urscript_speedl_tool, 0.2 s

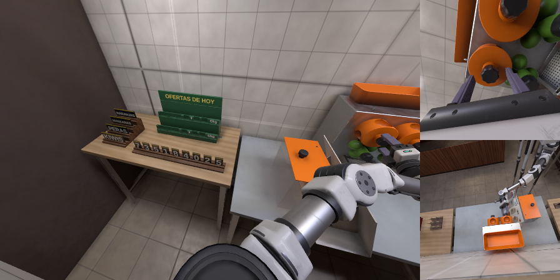R 724 388 430, 26 1 97, 47 87 -14, 68. Base. Camera 712, 0 65 76, 100 0 0

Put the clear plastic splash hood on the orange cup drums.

speedl(in_tool([0.000, 0.000, 0.000, 0.00, 0.00, 0.00]), a=5)
rq_move(97)
set_base([0.000, 0.000, 0.00])
